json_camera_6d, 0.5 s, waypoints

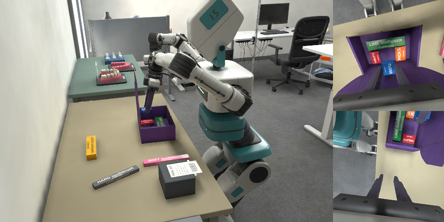R -57 -160 1619, 2 91 41, -99 9 -15, 39. L -98 -11 1399, -23 91 35, 16 39 -91, 41. Base. Camera 1482, -3 -91 -41
{"right": {"position": [-0.057, -0.160, 1.619], "rotation": [0.170, 0.398, -0.901, -0.985, 0.091, -0.146], "gripper": 0.039}, "left": {"position": [-0.098, -0.011, 1.399], "rotation": [0.960, 0.149, 0.236, 0.162, 0.391, -0.906], "gripper": 0.041}, "base": [0.000, 0.000, 0.000]}

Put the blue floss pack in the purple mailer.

{"right": {"position": [-0.057, -0.159, 1.618], "rotation": [0.169, 0.400, -0.901, -0.985, 0.092, -0.144], "gripper": 0.039}, "left": {"position": [-0.104, -0.006, 1.400], "rotation": [0.959, 0.153, 0.237, 0.159, 0.399, -0.903], "gripper": 0.038}, "base": [0.000, 0.000, 0.000]}
